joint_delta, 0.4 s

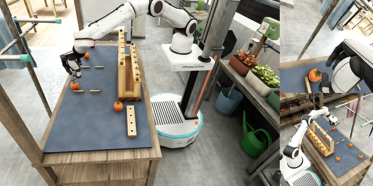R joints -28 58 53 -62 76 71, 804 254 911, 1 0 -100, 68 -73 0, 9, tips 25 45 155, 25 89 157, 9 62 105, -14 57 94, -30 56 85. Torso joints 541. Base. Camera 564 1107 1484, -15 -75 -64, -99 14 6

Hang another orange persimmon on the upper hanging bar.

R501519489500492508496t500503499i501496498m500500498r500501498l500500498 B500500500
